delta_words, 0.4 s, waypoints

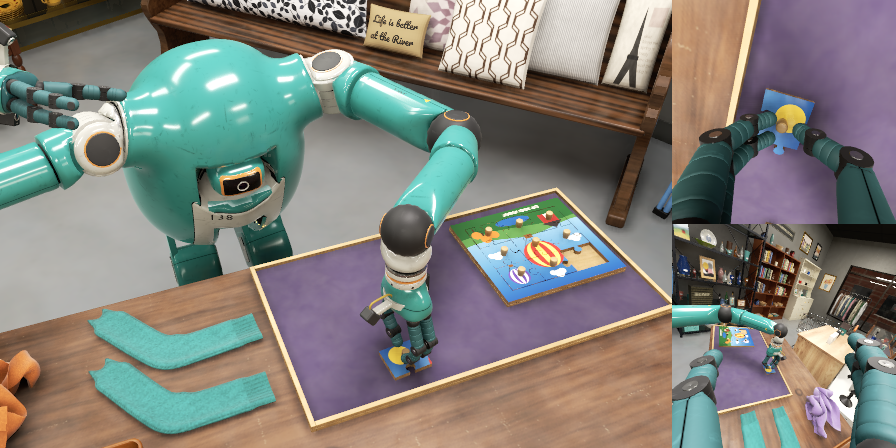R -323 434 752, 98 12 -13, -8 -36 -93, 126, tips 0 -75 146, 12 74 147, -12 74 147. L 97 831 670, 4 100 -5, -59 6 80, 17, tips 0 18 145, 12 -16 147, -12 -16 147. Base. Camera 873, -1 65 76, 100 2 0

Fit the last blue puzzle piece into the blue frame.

R right 0 tipaway 0 L down 8 tipnear 1 close 14t500492500i500509500m500508500 B500500500
